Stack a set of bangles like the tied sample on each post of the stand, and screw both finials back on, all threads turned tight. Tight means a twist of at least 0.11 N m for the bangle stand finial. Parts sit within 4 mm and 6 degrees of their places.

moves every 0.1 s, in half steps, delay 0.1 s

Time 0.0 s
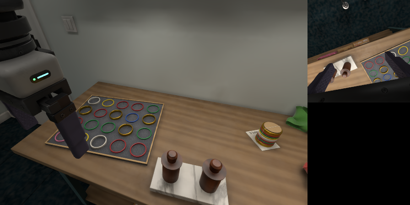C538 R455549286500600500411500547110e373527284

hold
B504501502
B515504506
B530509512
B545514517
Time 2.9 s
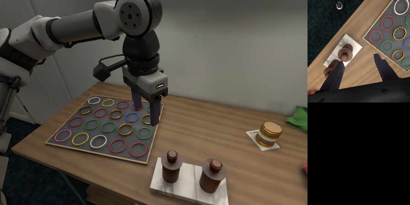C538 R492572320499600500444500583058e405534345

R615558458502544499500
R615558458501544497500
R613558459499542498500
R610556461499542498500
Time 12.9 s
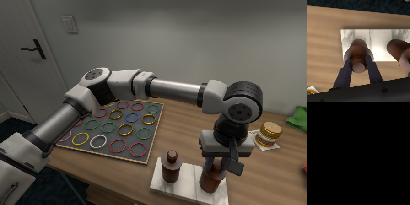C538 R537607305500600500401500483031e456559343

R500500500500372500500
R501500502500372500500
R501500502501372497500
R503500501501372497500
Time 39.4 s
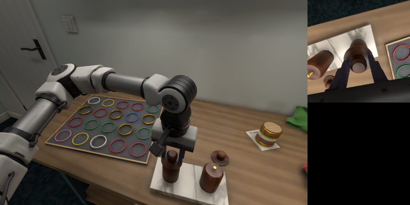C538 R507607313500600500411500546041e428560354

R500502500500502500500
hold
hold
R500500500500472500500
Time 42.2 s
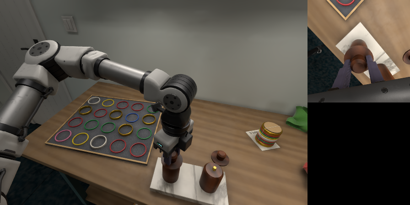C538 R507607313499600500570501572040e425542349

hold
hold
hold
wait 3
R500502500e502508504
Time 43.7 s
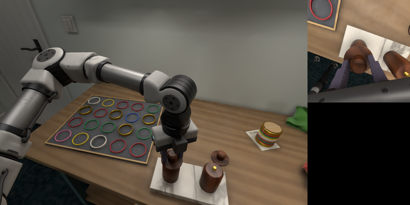C538 R507607313500600500598500518041e425548351

R500500500501622502500
R500500500498622501500
R500500500498622501500
R501502502500622500500e508538507
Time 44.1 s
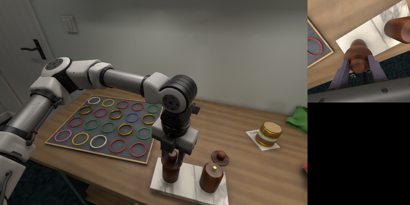C538 R507607313500600500571500430041e427557353

R500500500500622500500
R499500498500622500500
R500500500501622502500e502496499
R500500500501622502500
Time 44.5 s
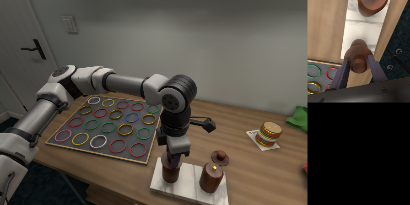C538 R507607313500600500495500400041e428562354

R500500500500622500500
R500502500498622501500e497494499
R501500502498622501500
R500498500501622502500
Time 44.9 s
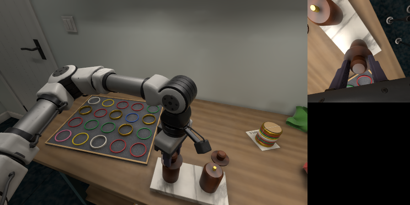C538 R507607313500600500422500438041e428561354

R499500498500622500500e500502500
R500502500500622500500e497492499
R498500501500622500500
R500500500499622503500e504504500
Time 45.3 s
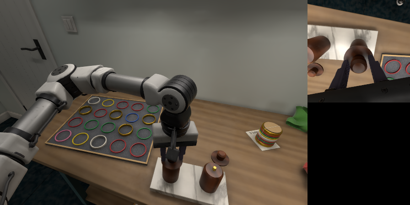C538 R507607313500600500400500507041e428561354

R502500499499614503481e499488498
R500500500500576500500
R500500500
R501500502500506500500
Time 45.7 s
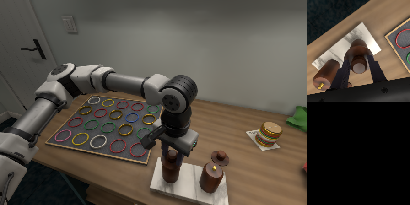C538 R507607313500600500425500566031e427561354

hold
hold
R501500502500492500500
R501500502500452500500
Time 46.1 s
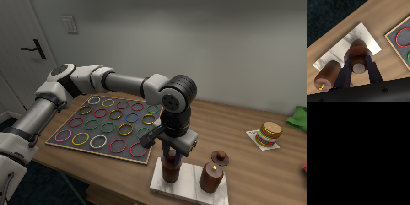C538 R507607313500600500424500565031e428561354

R501500502502408499500
R501500502502382499500
R501500502502376499500
R501500502500376500500
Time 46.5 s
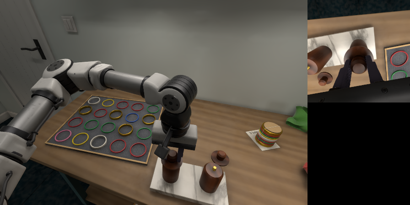C538 R507607313500600500400500501031e427555353

R501500502502376499500
R501498502502376499500
R501498502502376499500e493464490
R500498500502378499500e495488498
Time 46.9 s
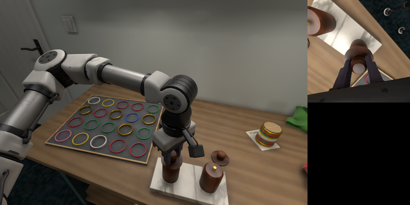C538 R507607313499600500434499425031e425547350

R500498500502378499500
R500498500502378499500e499506503
R500498500502378499500e498500501
R500500500502378499500e500510504
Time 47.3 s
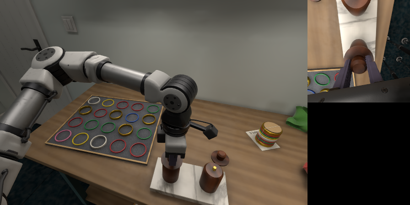C538 R507607313499600500502500400031e425547350

R500500500502378499500e500498500
R500500500502378499500e500502500
R500500500502378499500e500502500
R500500500502378499500
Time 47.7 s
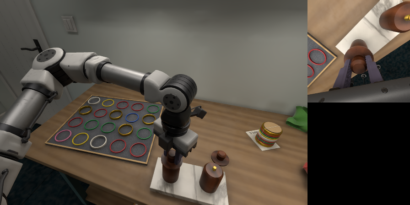C538 R507607313500600499583500444031e425548351

R500500500502378499500e502498499
R500500500502378499500e502498499
R500498500500378500500
R502498499500378500500
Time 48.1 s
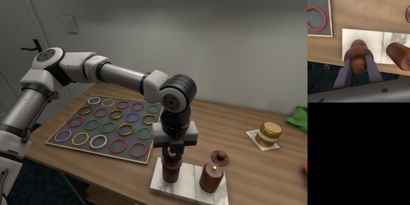C538 R507607313500600500597500525031e425546350

R502498499502386499510
R502500499502424499500e497476490
R502500499500468500500
hold
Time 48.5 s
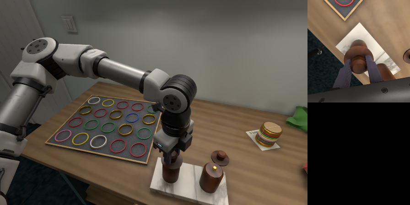C538 R507607313499600500570500571031e424540348

hold
hold
hold
hold
R500500500500546500500
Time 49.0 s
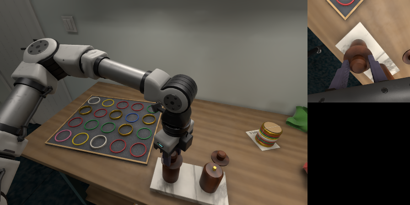C538 R507607313499600500570500571041e425541348

R500500500500594500500
R500500500500620500500
R500500500500622500500
R500500500500622500500e507544514
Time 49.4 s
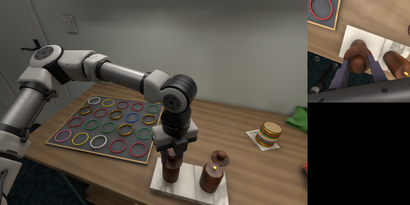C538 R507607313500600500600500507041e425547351

R500500500501622502500
R498500501501622502500
R500500500501622502500
R500500500498622501500
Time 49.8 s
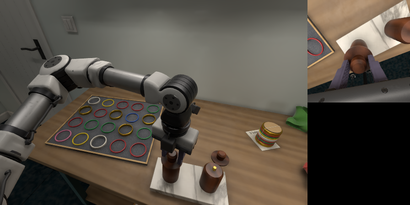C538 R507607313500600500572500430041e427555353

R500500500498622501500e508540507
R500500500500622500500
R500500500500622500500e508526503
R500500500500622500500e499494498
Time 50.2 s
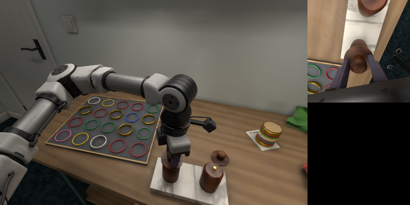C538 R507607313500600500495500400041e428562354

R500500500498622501500
R500500500500622500500
R500500500500622500500e499492498
R500502500501622502500
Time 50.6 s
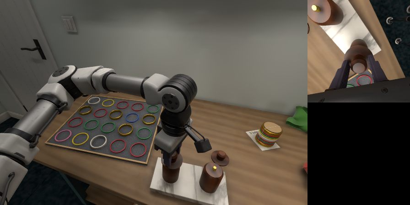C538 R507607313500600500429500430041e428562354

R498500501501622502500
R500500500498624501500e500498500
R500500500498622501500
R500498500500622500500
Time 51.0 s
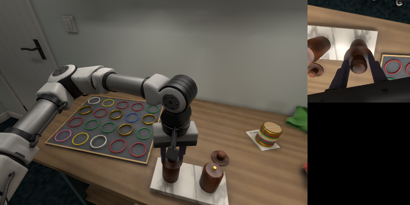C538 R507607313500600500400500507041e428562354

R501502497500614500481e503510501
R501502502500576500500
hold
R500498500500506500500
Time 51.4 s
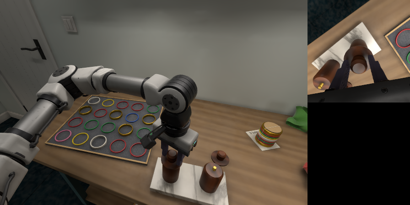C538 R507607313500600500425500566041e428562354

hold
hold
R500500500500492500500
R500500500500452500500
